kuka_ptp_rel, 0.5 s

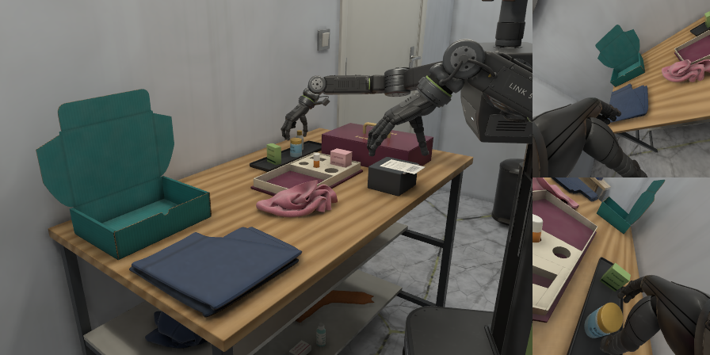R joints 64 43 -59 57 87 -58 -34, 657 -315 884, 0 0 -100, 80 60 0, 61, tips 12 2 104, 20 76 106, 5 77 105, -8 33 55, -18 33 50. L joints -66 68 94 125 90 -81 14, 345 453 1087, 0 0 -100, -100 0 0, 81, tips 13 10 103, 18 -89 104, 3 -90 105, -11 -90 102, -24 -88 86. Torso joints 701. Base. Camera 420 1355 1376, 19 -91 -36, -98 -20 -3

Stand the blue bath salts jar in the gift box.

R: PTP_REL {A1 -1.41, A2 -0.51, A3 0.51, A4 -0.95, A5 0.21, A6 1.40, A7 -1.36}
R: GRIP(61.5)
